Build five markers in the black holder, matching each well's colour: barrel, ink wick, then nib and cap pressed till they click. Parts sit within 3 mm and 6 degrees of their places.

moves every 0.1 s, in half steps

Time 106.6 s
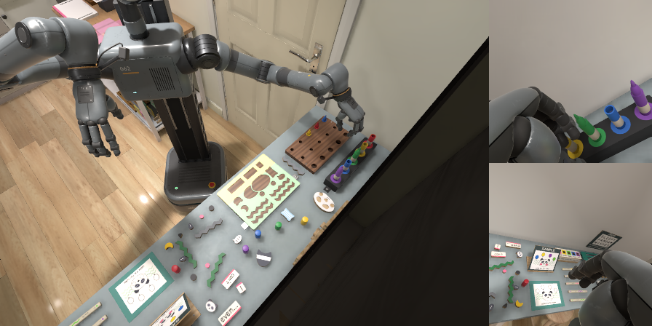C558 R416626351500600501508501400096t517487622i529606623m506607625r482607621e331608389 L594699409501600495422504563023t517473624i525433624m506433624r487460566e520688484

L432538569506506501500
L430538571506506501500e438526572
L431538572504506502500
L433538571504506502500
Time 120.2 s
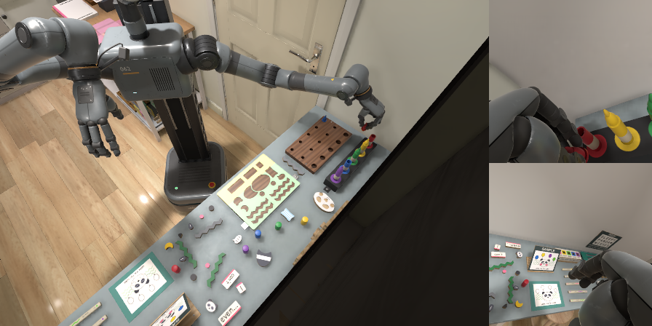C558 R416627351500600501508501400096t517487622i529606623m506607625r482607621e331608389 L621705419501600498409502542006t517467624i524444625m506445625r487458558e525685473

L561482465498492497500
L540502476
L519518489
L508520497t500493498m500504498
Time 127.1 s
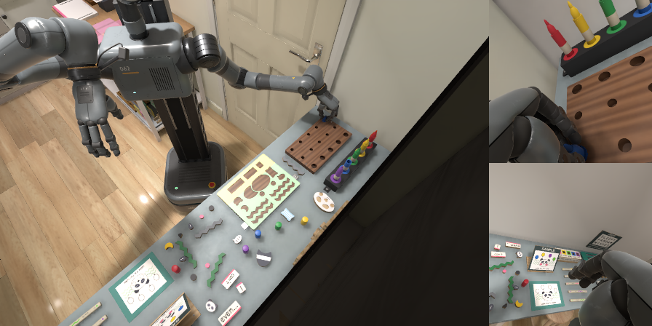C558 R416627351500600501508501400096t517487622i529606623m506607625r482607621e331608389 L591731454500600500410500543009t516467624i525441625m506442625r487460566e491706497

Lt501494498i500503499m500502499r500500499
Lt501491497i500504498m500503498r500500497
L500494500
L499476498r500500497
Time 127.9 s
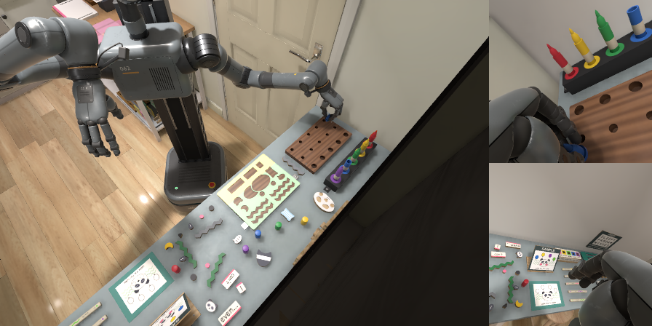C558 R416626351500600501508501400096t517487622i529606623m506607625r482607621e331608389 L592720445500600500412500547008t516466623i525441625m506442625r487460561e497704495

L511454406499510498500
L511456403499512498500
L509456404497512500500r500499498
L509456404497512500500
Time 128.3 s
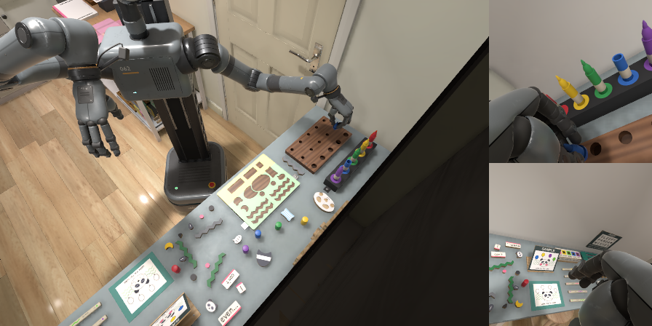C558 R416627351500600501508501400096t517487622i529606623m506607625r482607621e331608389 L594710424500600499416501554008t516466623i525441625m506442625r487459558e509700485

L509456404499512498500
L509456404499510498500r500498499
L509456404499510498500
L509456404499512498500
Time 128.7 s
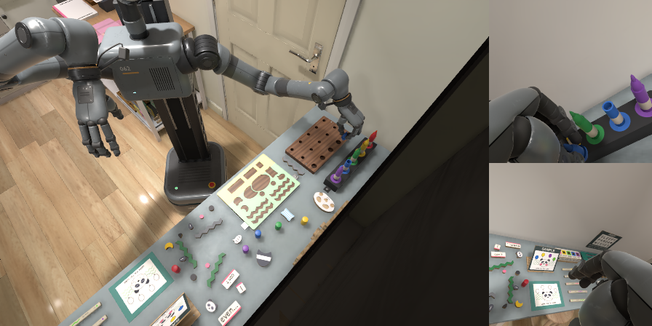C558 R416627351500600501508501400096t517487622i529606623m506607625r482607621e331608389 L596702406501600499420501560008t516466623i525441625m506442625r486458556e519694472

L509460407496512498500
L508470413496512498500
L507494431499510498500
L505530462
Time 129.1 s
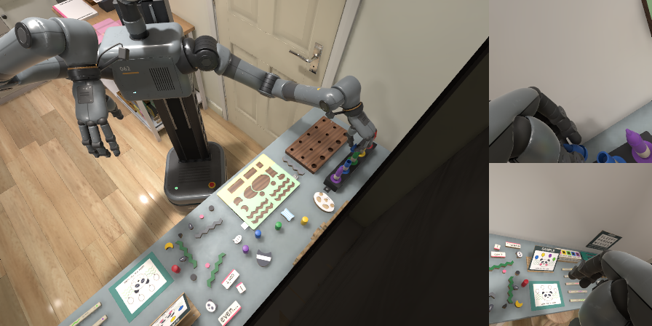C558 R416627351500600501508501400096t517487622i529606623m506607625r482607621e331608389 L598695386501600497426503567008t516466623i525441625m506442625r486457556e525686460

L502554486
L500554497
L500536500
L498516501
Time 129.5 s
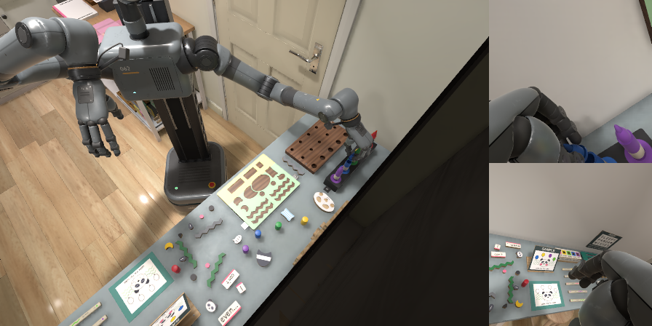C558 R416627351500600501508501400096t517487622i529606623m506607625r482607621e331608389 L599706382501600497427503568008t516466623i525441625m506442625r486457556e522690460

hold
hold
hold
L502506499501500502500t501491498i500505499m500505498
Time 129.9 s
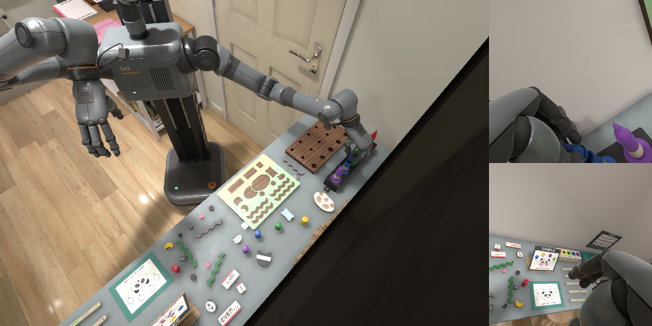C558 R416627351500600501508501400096t517487622i529606623m506607625r482607621e331608389 L599706382501600497427503568007t516466623i525441625m506442625r486457556e522690460

L500512497503500500500t502485495i499507497m500507496r500500501
L500516497503500500500i499508497
L500522500t502484495m500508496
L500532500i499508498
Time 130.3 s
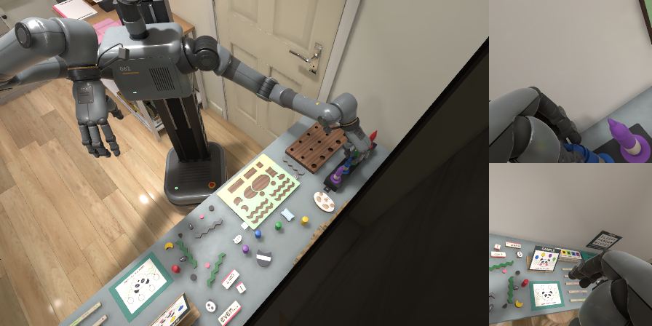C558 R416627351500600501508501400096t517487622i529606623m506607625r482607621e331608389 L599710382501600499427502568006t517465623i525441624m506443624r486457557e522690460

L500540500r500500499
L500542500e494508509
L501550502
L503548500
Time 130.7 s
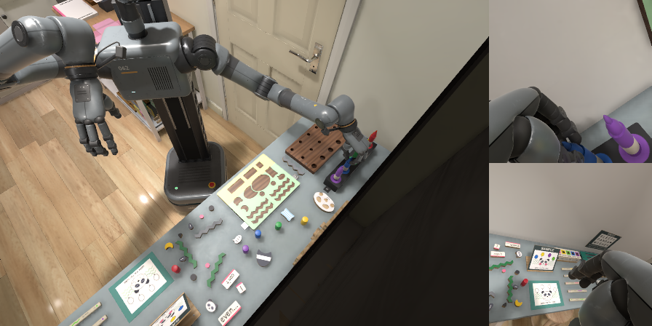C558 R414626352500600501508501400096t517487622i529606623m506607625r482607621e331608389 L598712382503600497427504568006t517464623i525441625m506443624r486457556e521691461

L504544502
L504530502
L503512500
L503494500
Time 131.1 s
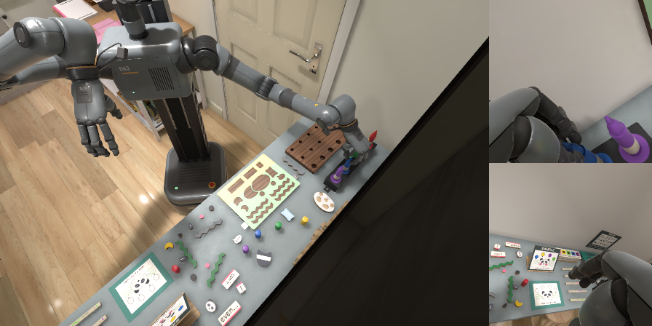C558 R416627351500600501508501400096t517487622i529606623m506607625r482607621e331608389 L599711382502600498427502568006t517465623i525441625m506443624r486457556e522691461

L501482502
L498482501
L498486501
L498494501
